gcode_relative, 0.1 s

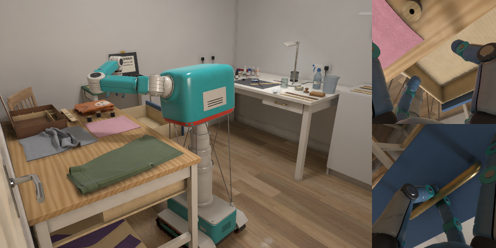R 469 -127 700, 13 93 -34, 4 34 94, 0, tips 0 -1 121, 83 0 119, 0 4 125, -76 0 121. L 472 255 935, 0 0 -100, 100 -1 0, 59, tips 0 37 123, 93 0 111, 0 -36 123, -96 0 109. Base. Camera -1094 1133 1383, 69 -64 -35, -69 -73 -2

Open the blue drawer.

T1 G91 G1 X-0.9 Y-5.3 Z0.0
T2 G91 G1 X0.0 Y0.0 Z0.0 A0.0 B0.0 C0.0 S59.8
